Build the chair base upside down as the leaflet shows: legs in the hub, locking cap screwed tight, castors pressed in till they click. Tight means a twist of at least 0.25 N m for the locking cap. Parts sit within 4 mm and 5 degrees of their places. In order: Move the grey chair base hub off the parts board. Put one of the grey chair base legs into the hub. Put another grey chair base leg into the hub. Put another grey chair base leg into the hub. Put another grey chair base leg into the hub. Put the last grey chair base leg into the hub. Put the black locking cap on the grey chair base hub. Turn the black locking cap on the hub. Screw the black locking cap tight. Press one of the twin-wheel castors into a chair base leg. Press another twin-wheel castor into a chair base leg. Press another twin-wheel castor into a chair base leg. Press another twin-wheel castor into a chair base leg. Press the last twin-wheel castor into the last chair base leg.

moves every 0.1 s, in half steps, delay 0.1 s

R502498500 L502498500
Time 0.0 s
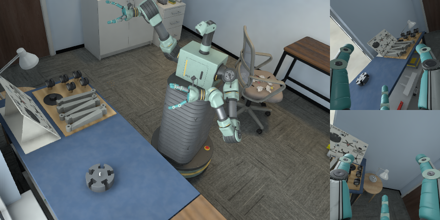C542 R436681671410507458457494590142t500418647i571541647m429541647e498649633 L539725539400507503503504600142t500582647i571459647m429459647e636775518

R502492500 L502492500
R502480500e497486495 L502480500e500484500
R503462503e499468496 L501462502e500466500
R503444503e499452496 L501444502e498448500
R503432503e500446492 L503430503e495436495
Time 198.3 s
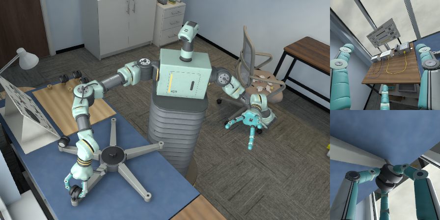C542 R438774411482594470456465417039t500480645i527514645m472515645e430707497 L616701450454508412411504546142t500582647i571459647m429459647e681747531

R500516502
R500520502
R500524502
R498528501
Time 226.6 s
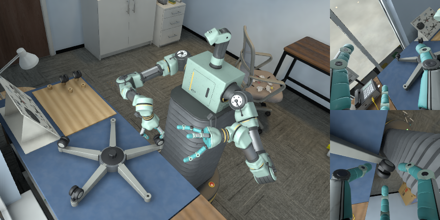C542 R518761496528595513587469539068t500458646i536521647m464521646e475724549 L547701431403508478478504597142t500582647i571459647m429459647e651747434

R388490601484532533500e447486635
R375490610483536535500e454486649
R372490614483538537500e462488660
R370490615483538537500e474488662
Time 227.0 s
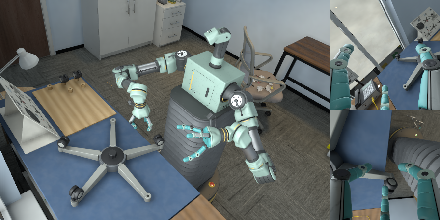C542 R501761510513599501596487525068t500458646i536521647m464521646e467723568 L547701431403508478478504597142t500582647i571459647m429459647e651747434

R369490617482538539500e488496664
R370490615482538539500
R375490612483536537500
R382490606483534535500
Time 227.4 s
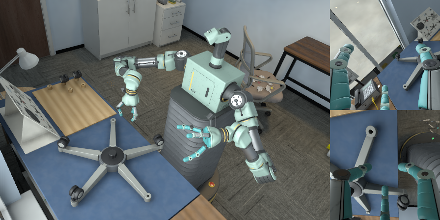C542 R480759527492599490600508505068t500458646i536521647m464521646e464722594 L547701431403508478478504597142t500582647i571459647m429459647e651747434

R403492590487528530500
R424492570491522522500
R452494544494514515500
hold
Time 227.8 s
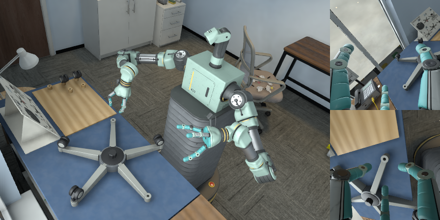C542 R464758541476596486597523489068t500458646i536521647m464521646e467722614 L547701432403508478478504597142t500582647i571459647m429459647e651747435

hold
hold
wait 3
R502498500
hold
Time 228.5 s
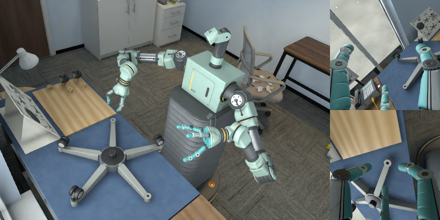C542 R462758542473595486596525487068t500458646i536521647m464521646e468722617 L547701431403508478478504597142t500582647i571459647m429459647e651747435

hold
B502497496
R502498500 B509487486
B518473472
B525462461
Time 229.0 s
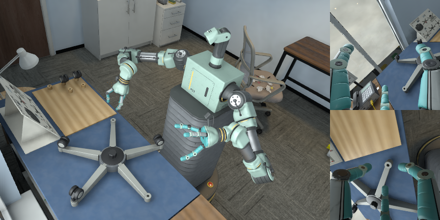C542 R459757546472595487595526484068t500458646i536521647m464521646e467722620 L542701433402507480481503598142t500582647i571459647m429459647e647747434

B528457455
B527459456
B522467464
B513479478
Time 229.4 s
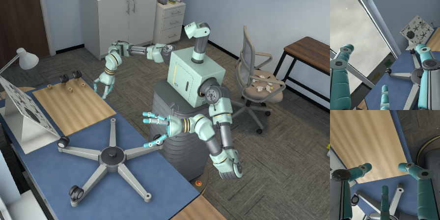C542 R436760571472595490593524472068t500458646i536521647m464521646e456722642 L503701449401508493493504600142t500582647i571459647m429459647e611747435

hold
hold
hold
hold
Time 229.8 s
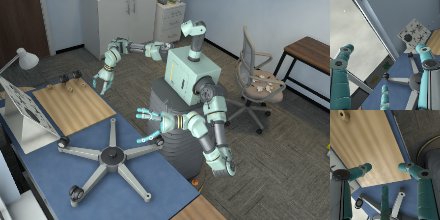C542 R435758576470595491592526470068t500458646i536521647m464521646e453722648 L500700452400507495495504600142t500582647i571459647m429459647e603747437

hold
hold
hold
hold
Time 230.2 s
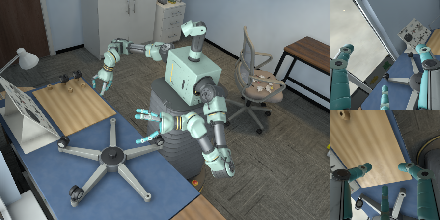C542 R434759576471595491592525470068t500458646i536521647m464521646e454722648 L498701452400508495496504600142t500582647i571459647m429459647e602747436

hold
hold
hold
hold
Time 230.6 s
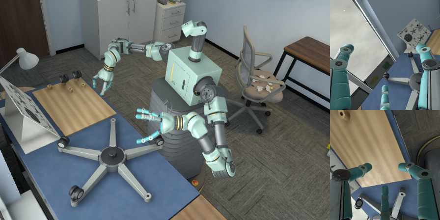C542 R435758575471595491592525470068t500458646i536521647m464521646e454722648 L499701451400508495496504600142t500582647i571459647m429459647e602747436

hold
hold
R485496519500506500500
R466494541500512502500
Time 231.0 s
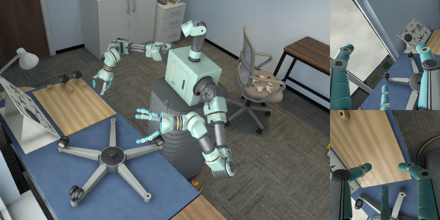C542 R434758576471595491592525470068t500458646i536521647m464521646e454722648 L499701452400508495496504600142t500582647i571459647m429459647e602747436

R437494573500520502500
R415492597499528504500
R398490618501534504500
R387488627503536505500
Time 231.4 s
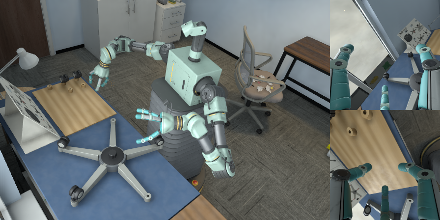C542 R424758586469595494588526460068t500458646i536521647m464521646e457721655 L499701452400508495496504600142t500582647i571459647m429459647e602747436

R382488632507538504500
R380488634512540503500
R380488634518542500500
R380488634523544499500e478502470
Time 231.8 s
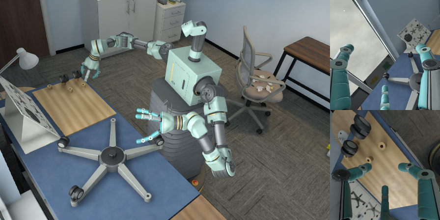C542 R406757607468595504578529444068t500458646i536521647m464521646e461718662 L499701452400508495496504600142t500582647i571459647m429459647e602747436

R383488628526542496500
R394494619526540496500
R419512590521530497500
R449530558515520499500
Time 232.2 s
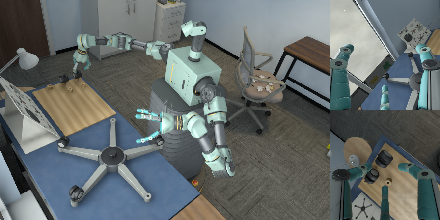C542 R388756627473594522565535432068t500458646i536521647m464521646e458718657 L499701452400508495496504600142t500582647i571459647m429459647e602747436

R477532529
hold
hold
R502500500502500500500
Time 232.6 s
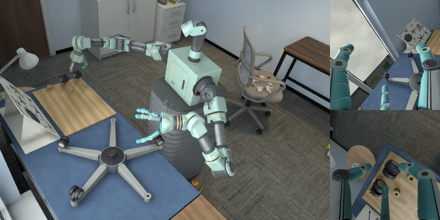C542 R383760632475593528561537430068t500458646i536521647m464521646e456720653 L499701452400508495496504600142t500582647i571459647m429459647e602747436

hold
hold
R502516500
R502534500500498500500
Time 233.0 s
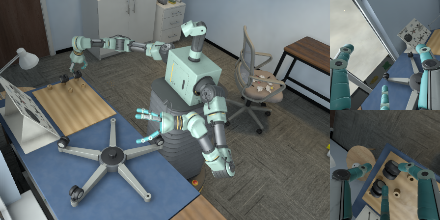C542 R383760633475592529561538430068t500458646i536521647m464521646e456720653 L499701452400508495496504600142t500582647i571459647m429459647e602747436

R502552500
R502558500
R502554500
R504544501
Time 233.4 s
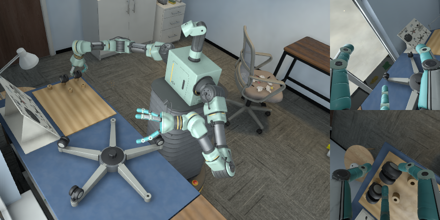C542 R383768633475593529561538431068t500458646i536521647m464521646e456723653 L499701452400508495496504600142t500582647i571459647m429459647e602747436

R504526501
R504514501
hold
hold
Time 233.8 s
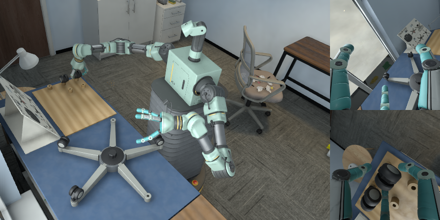C542 R383773633475593528561538431068t500458646i536521647m464521646e457725653 L499701452400508495496504600142t500582647i571459647m429459647e602747436

hold
R502496500
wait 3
R502494499
hold
hold
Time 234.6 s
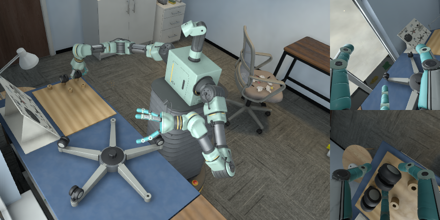C542 R383773633475593528561538431068t500458646i536521647m464521646e457725653 L499701452400508495496504600142t500582647i571459647m429459647e602747436

hold
Rt500503501i496498500m503498501
Rt500504501i495497500m504498501
Rt500504500m504498500
Rt500505500i495497500m505497500
Rt500506500i495497500m505497500
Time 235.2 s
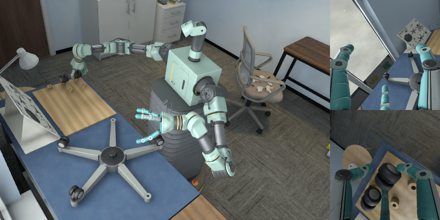C542 R383773632475593528561538431060t500462647i532519647m467519647e457725653 L499701452400508495496504600142t500582647i571459647m429459647e602747436

Ri495497500
Rt500505500i499499500m501499500
Rt500505500
Rt500505500
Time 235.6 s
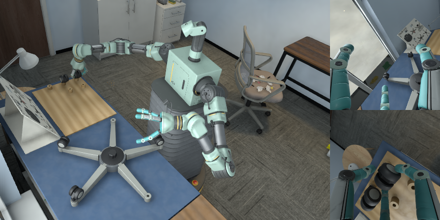C542 R383773632475593528561538431051t500468647i529516647m470517647e457725653 L499701452400508495496504600142t500582647i571459647m429459647e602747436

Rt500505500
Rt500505500
Rt500505500
Rt500505500
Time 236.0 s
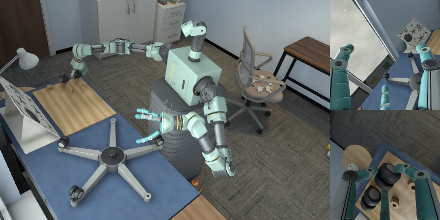C542 R383773632475593528561538431047t500474647i530517647m470517647e457725653 L499701452400508495496504600142t500582647i571459647m429459647e602747436

Rt500505500
Rt500505500
Rt500505500
Rt500506500
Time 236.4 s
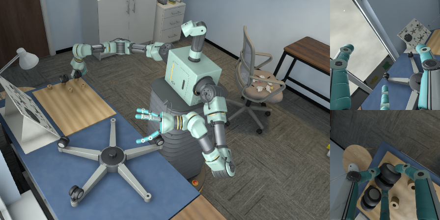C542 R383773632475593528561538431044t500480647i530517647m470517647e457725653 L499701452400508495496504600142t500582647i571459647m429459647e602747436

Rt500506499
Rt500506497i492496497m508496497
Rt500515491i478488490m522488491
Rt500524485i467481482m533481483
Rt500525484i465481480m535481480
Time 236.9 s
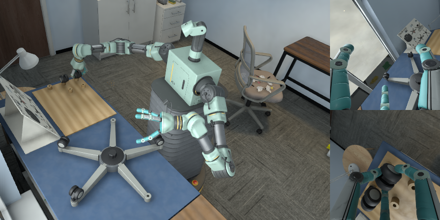C542 R383773633475592529561538431038t500484646i528516646m471516646e457725653 L499701452400508495496504600142t500582647i571459647m429459647e602747436

Rt500524485
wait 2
R504474499500498500500t500523486m534483481
R505454495
R517428481500502500500
R532420460500506500500
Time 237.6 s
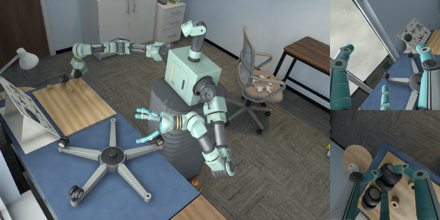C542 R383771633475592529562538431035t500486645i527514646m472515646e457724653 L498701452400508495496504600142t500582647i571459647m429459647e602747436

R557436425498512500500
R576458397498518500500
R591476376498522500500i465484480
R599486367498524500500
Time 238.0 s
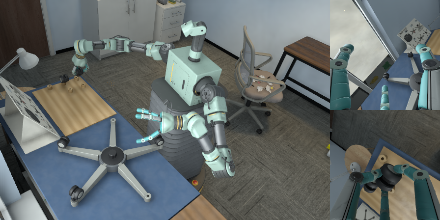C542 R389761624476593529558538428035t500486645i527514646m472515646e455720652 L499701452400508495495504600142t500582647i571459647m429459647e602747436

R602488366499524498500
R604490364499524498500
R604492364499524498500m535483480
R605492362499524498500
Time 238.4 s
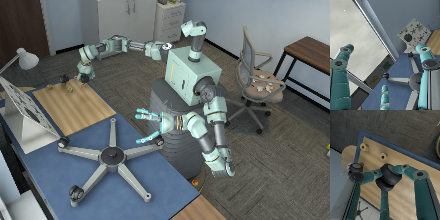C542 R404760603480593531549537421035t500486645i527515646m472515646e451715645 L499701452400508495495504600142t500582647i571459647m429459647e602747436

R604492364499524498500e461442398
R604490364499526498500e463432388
R604490364499526498500
R604490366498526500500t500522487m536484480
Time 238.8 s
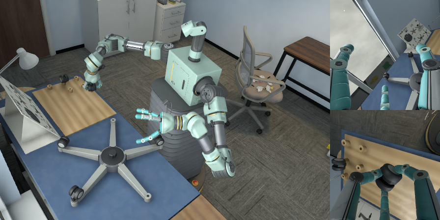C542 R420759581485593532539536415035t500486645i527515646m472515646e445706631 L499701452400508495495504600142t500582647i571459647m429459647e602747436

R604490366498524500500
R604490366498524500500
R604492366500524498500e501472350
R602494366500524498500
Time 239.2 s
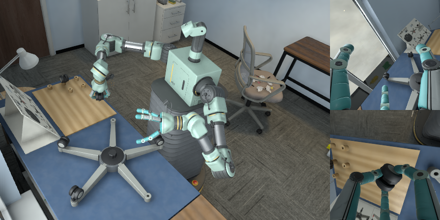C542 R436758560489594533527535410035t500486645i527515646m472516646e442698611 L499701451400508495495504600142t500582647i571459647m429459647e602747436

R598498371498522500500
R589506385498520500500
R567522417498516500500
R541536450
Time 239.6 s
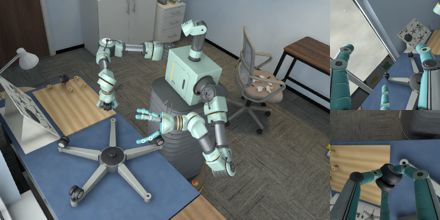C542 R451758540494594534516535408035t500486645i527515646m472516646e444694589 L499701451400508495496504600142t500582647i571459647m429459647e602747437

R519536480
hold
hold
hold
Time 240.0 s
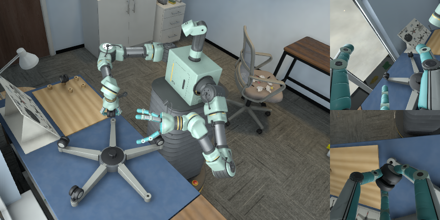C542 R456763533495594535512535407035t500486645i527515646m472516646e445697582 L499701451400508495496504600142t500582647i571459647m429459647e602747437

Rt500521487i464484480m536484479
hold
hold
hold
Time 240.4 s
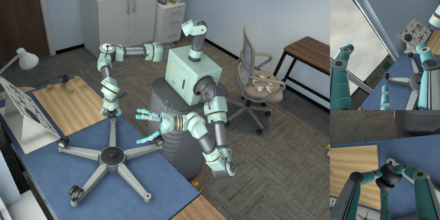C542 R456764533495594534512535407035t500486645i527515646m472516646e445697581 L499701451400508495496504600142t500582647i571459647m429459647e602747437

R499498504
R499498506
hold
R501498504
hold
Rt500520488m537485479
hold
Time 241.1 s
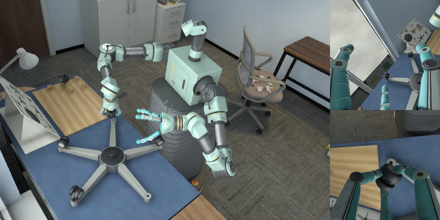C542 R456764534495594534512534407035t500486645i527515646m472516646e445698582 L499701451400508495496504600142t500582647i571459647m429459647e602747437

hold
R503498503
R505500503
R510504502
R514506503
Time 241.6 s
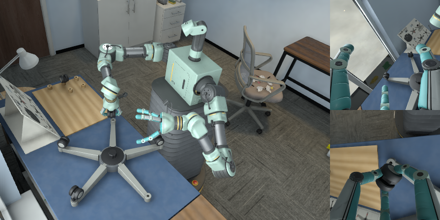C542 R456764534495594534512534407035t500486645i527515646m472516646e445698582 L499701451400508495496504600142t500582647i571459647m429459647e602747437

R514506503
R512506503
R508510502t500520489i463485479
R505512503
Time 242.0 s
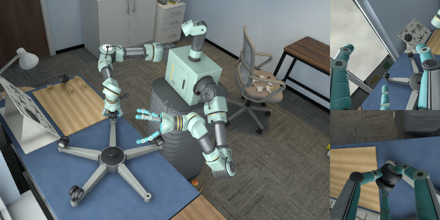C542 R458766534495594534512535407035t500486645i527515646m472516646e445698581 L499701451400508495496504600142t500582647i571459647m429459647e602747437

R503514503
R501512502
R501512502
R501512502
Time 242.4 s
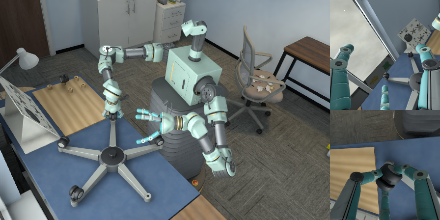C542 R459768534495594534512535407035t500487645i527515646m472516646e445700581 L499701451400508495496504600142t500582647i571459647m429459647e602747437

R501514502
R501514502
R501514502
R500512502
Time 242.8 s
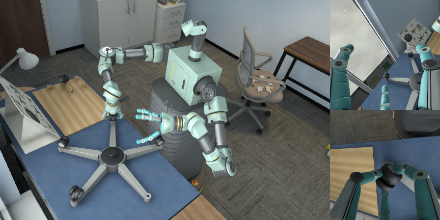C542 R459771534496594534512535407035t500487645i527515646m472516646e445702581 L499701451400508495496504600142t500582647i571459647m429459647e602747437

R500512502t500519490i463485480
R501512502
R501514502
R501516504m538485478
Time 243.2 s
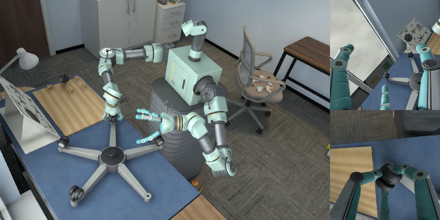C542 R459772534495594534512534407035t500486645i527515646m472516646e446704581 L499701451400508495496504600142t500582647i571459647m429459647e602747437

R501520504
R501524506
R501528504t500523485i466481481m533481481
R500498502
